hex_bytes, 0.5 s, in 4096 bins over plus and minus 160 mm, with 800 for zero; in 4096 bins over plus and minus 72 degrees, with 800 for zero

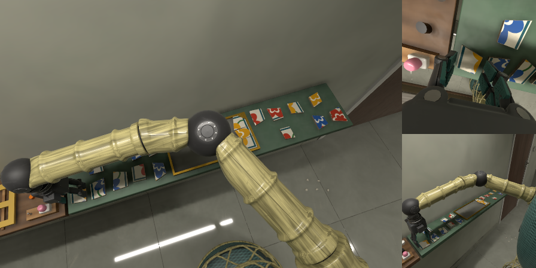R -472 804 152, 1 100 0, 96 -1 29, 59. Base. Camera 856, -3 91 41, 100 4 0

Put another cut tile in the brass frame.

8057F7951800800800784800800800
